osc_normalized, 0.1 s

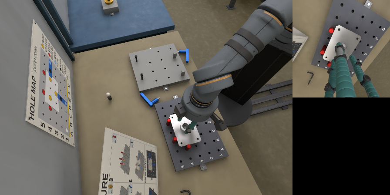R 667 -97 972, 3 -2 -100, -84 -54 -2, 48. Base. Camera 923 -52 1606, -34 -33 -88, -64 77 -4

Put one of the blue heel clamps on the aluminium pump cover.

[0.001, -0.001, 0.002, 0.000, 0.000, 0.000, 0.25, 0.000, 0.000, 0.000]
